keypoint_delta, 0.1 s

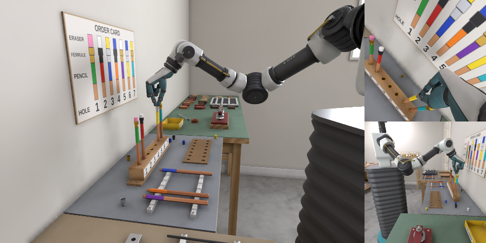R -100 165 904, 0 100 0, -100 0 -8, 0, tips 15 41 124, 16 52 126, 6 44 71, -10 40 63, -21 39 57. Base. Camera 1254, 0 26 97, 100 1 0

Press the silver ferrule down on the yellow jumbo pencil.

R501514498499499501499499500t501506498i501494498m500500497r500501498l500500499 B500500500
